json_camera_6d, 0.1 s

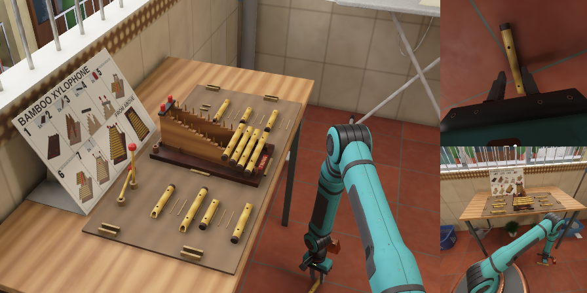R 406 552 1926, 11 84 53, -79 -25 56, 32. Camera 1646, 0 -80 -60
{"arm": {"position": [0.406, 0.552, 1.926], "rotation": [-0.608, 0.479, -0.632, -0.786, -0.252, 0.565], "gripper": 0.032}}

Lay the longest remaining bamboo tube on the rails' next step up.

{"arm": {"position": [0.406, 0.548, 1.922], "rotation": [-0.608, 0.479, -0.633, -0.786, -0.251, 0.565], "gripper": 0.032}}
